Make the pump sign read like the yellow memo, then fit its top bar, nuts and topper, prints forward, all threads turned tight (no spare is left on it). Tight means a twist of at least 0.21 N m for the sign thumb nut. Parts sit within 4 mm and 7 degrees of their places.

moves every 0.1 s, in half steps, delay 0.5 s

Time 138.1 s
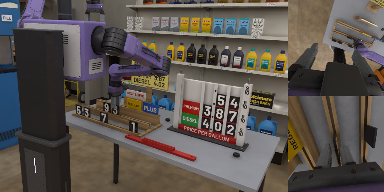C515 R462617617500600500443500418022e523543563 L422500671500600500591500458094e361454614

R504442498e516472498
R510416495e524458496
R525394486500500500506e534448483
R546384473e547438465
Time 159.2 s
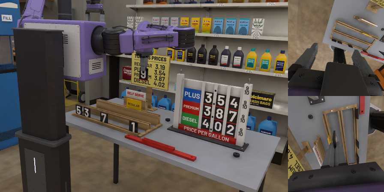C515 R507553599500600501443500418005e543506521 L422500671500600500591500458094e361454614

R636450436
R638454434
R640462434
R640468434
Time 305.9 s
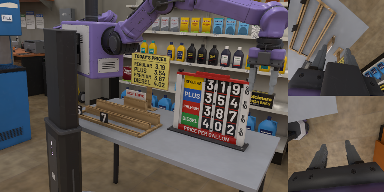C515 R593543442500600500582500443047e517473474 L445541677500600500519500598048e365511680

hold
hold
R500480500500492500479
R500458500500484500500
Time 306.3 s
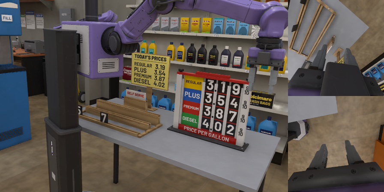C515 R593543442500600500582500443047e517473474 L445541677500600500519500598048e365511680

R500426500500472500500
R498406502500464500500
R489402509500456500500
R478410520500450500500
R463430534500448500500
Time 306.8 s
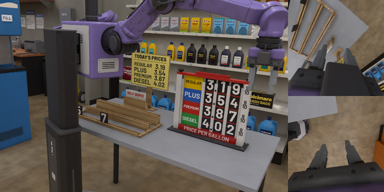C515 R593542442500600500583500445027e517473474 L445541678500600500519500598048e365511680

R452448545500446500500
R441466556500446500500
R436478563500446500500e414470488
R428488569500446502500e407486475
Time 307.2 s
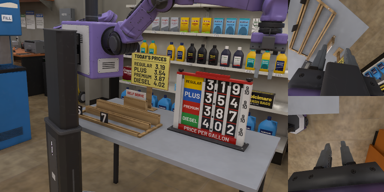C515 R592527443500600500594500465026e514470475 L445541678500600500519500598048e365511680

R427494571500446502500e406508459
R423500576500446502500e407526449
R421506578502448502500e410544443
R419508580502448500500e418556442
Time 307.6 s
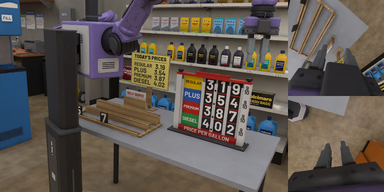C515 R585520449501600500600499491026e503463475 L445541678500600500519500598048e365511680

R417512580500446500500e426566443
R422514582500446500500e439574448
R424518582500446502500e455580450
R432522581500446502500e469584455
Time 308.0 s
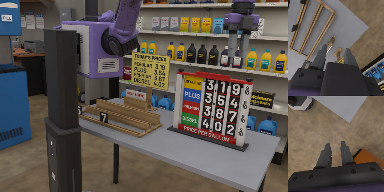C515 R573519460500600500598500520026e488465468 L445541678500600500519500598048e365511680

R437526578500446502500e484586457
R443530576500446502500e496586462
R449532573500446502500e511586467
R455534573500446502500e513576473
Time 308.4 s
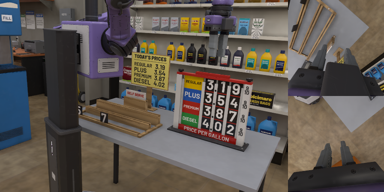C515 R561521473501600500588499547026e477476459 L445541678500600500519500598048e365511680

R461538570500446502500e518558482
R468540567502446502500
R472544565502446502500
R478546564502446500500
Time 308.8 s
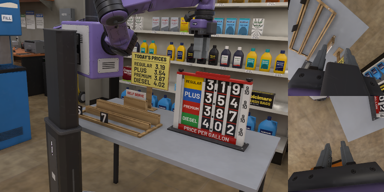C515 R549525486500600500568500573026e475490453 L445541678500600500519500598048e365511680

R484548562500446500500
R490552561500446500500
R496554559500446500500
R501558556500446500500
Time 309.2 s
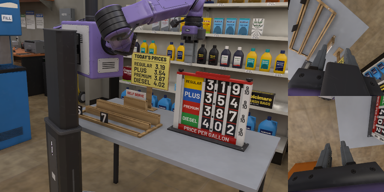C515 R544530496500600500547500588026e478498450 L445541678500600500519500598048e365511680

R505560554500446500500
R509562553500446500500
R513564553502448500500
R515564555502446500500
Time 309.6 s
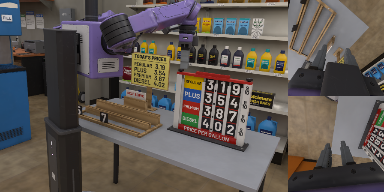C515 R542538505500600500519500598026e484504449 L445541678500600500519500598048e365511680

R514564557500446500500
R510560561500446498500
R507558568500446498500
R501554574502448498500
